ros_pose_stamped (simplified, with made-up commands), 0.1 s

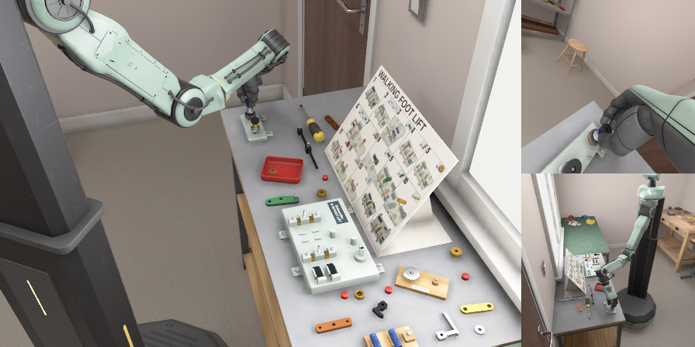R 688 -77 89, 2 1 -100, 61 79 2, 16, tips 20 38 148, 31 73 149, 8 73 149, -13 51 67. Base. Camera -578 -665 965, 70 31 -65, 37 -93 -5
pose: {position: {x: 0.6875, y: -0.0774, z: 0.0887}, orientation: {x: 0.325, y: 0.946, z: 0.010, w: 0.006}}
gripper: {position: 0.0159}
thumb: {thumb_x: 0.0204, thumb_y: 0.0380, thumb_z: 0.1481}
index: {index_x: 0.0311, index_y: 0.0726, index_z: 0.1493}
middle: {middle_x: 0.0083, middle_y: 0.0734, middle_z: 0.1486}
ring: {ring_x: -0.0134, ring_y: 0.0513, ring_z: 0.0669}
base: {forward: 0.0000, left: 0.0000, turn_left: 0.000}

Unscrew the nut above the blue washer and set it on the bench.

pose: {position: {x: 0.6875, y: -0.0757, z: 0.0926}, orientation: {x: 0.181, y: 0.983, z: 0.016, w: 0.002}}
gripper: {position: 0.0011}
thumb: {thumb_x: 0.0187, thumb_y: 0.0509, thumb_z: 0.1442}
index: {index_x: 0.0302, index_y: 0.0685, index_z: 0.1481}
middle: {middle_x: 0.0082, middle_y: 0.0695, middle_z: 0.1470}
ring: {ring_x: -0.0134, ring_y: 0.0514, ring_z: 0.0668}
base: {forward: -0.0001, left: 0.0000, turn_left: 0.000}
